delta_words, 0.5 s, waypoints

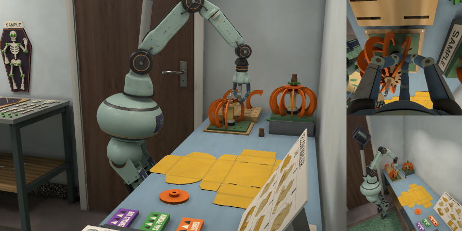R 341 393 1941, -2 100 3, 65 4 -76, 1, tips 0 -11 145, 6 5 144, -5 5 144. Base. Camera 1307, 0 24 97, 100 1 0

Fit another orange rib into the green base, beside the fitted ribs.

R away 1 cw 1 open 5t500496500i503502500m497502500 B500500500
